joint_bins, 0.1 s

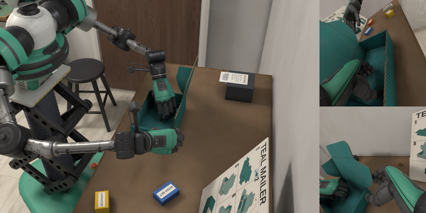R joints 59 43 -40 72 107 -61 9, 614 -163 128, -24 78 -58, 96 28 -3, 40, tips 15 20 125, 21 75 125, 4 74 125, -12 75 122, -27 77 109. L joints 49 31 -46 100 55 -69 -8, 520 43 18, 0 0 -100, -58 81 0, 51, tips 15 -14 125, 22 -80 126, 4 -79 125, -13 -80 122, -27 -82 109. Torso joints 228. Base. Camera 870 -900 861, -27 73 -63, 94 33 -2

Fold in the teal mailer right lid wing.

114 139 132 149 128 143 135 106 128 128 128 128 128 128 128 128 128 128 128 128 128 128 128 128 128 128 128 128 128 128 127 128 127 128 128 128 128 128 128 128 128 128 128 128 128 128 128 128 128 128
